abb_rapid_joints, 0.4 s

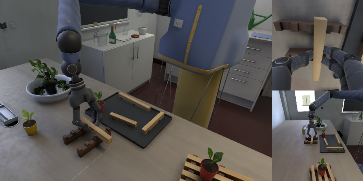R joints 98 24 -114 95 -54 14 -26, 775 14 79, -7 28 -96, -99 -16 3, 15, tips 0 -19 176, 15 18 178, -15 19 178. Torso joints 668. Camera 1048 593 626, -58 -63 -51, -75 66 4
MoveAbsJ [97.7,24.1,-114.2,95.3,-54.1,14.1,-26.1], vmax, fine, tool0;
g_MoveTo 15.4;
Set_thumb [0.0,-19.3,175.6];
Set_index [15.2,18.2,178.0];
Set_middle [-15.2,19.0,177.7];
Set_torso [667.7];

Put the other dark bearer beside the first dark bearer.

MoveAbsJ [96.8,23.8,-114.3,93.9,-54.2,15.7,-26.7], vmax, fine, tool0;
g_MoveTo 0.8;
Set_thumb [0.0,9.3,161.5];
Set_index [15.2,-5.9,167.3];
Set_middle [-15.2,-4.9,167.8];
